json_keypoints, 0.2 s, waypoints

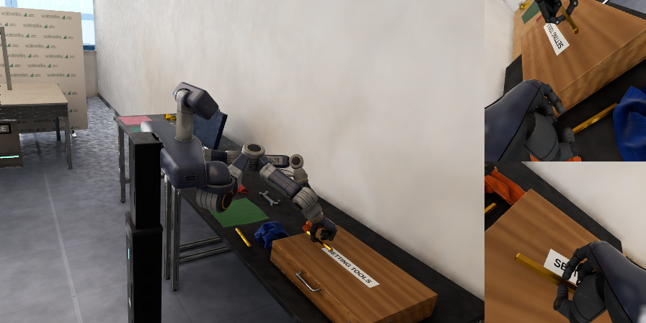R 501 -293 1003, 0 0 -100, 100 0 0, 2, tips 19 34 107, 20 57 108, 6 45 63, -10 43 56, -22 41 51. L 589 -39 982, 0 0 -100, -9 100 0, 13, tips 17 -27 107, 17 -67 108, 6 -43 75, -10 -40 66, -22 -39 60. Base. Camera -368 -1324 1799, 41 84 -35, 91 -41 8
{"right": {"points": [500.8, -293.3, 1122.8, 489.6, -293.4, 1002.8, 511.9, -293.4, 1002.8], "thumb": [18.8, 33.6, 107.4], "index": [19.9, 56.6, 108.3], "middle": [6.3, 45.1, 63.0], "ring": [-10.5, 42.7, 56.3], "little": [-21.9, 41.4, 51.3]}, "left": {"points": [589.1, -38.9, 1101.7, 587.3, -22.3, 981.7, 590.3, -55.6, 981.7], "thumb": [17.2, -26.8, 106.6], "index": [17.2, -67.0, 108.0], "middle": [6.1, -43.4, 74.5], "ring": [-10.0, -40.5, 65.7], "little": [-21.6, -39.1, 60.1]}, "base": [0.0, 0.0, 0.000]}

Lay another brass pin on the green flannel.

{"right": {"points": [500.8, -293.7, 1123.2, 490.8, -293.8, 1003.2, 511.1, -293.7, 1003.2], "thumb": [19.4, 40.8, 104.0], "index": [19.9, 50.2, 103.9], "ring": [-9.8, 42.2, 55.9], "little": [-21.0, 40.4, 52.9]}, "left": {"points": [592.9, -52.9, 1081.8, 591.3, -36.3, 961.8, 594.6, -69.3, 961.8], "thumb": [17.2, -27.3, 105.7], "index": [17.7, -67.4, 107.2], "middle": [6.1, -43.5, 74.5], "ring": [-10.1, -40.5, 65.5], "little": [-21.6, -39.2, 59.5]}, "base": [0.0, 0.1, 0.000]}
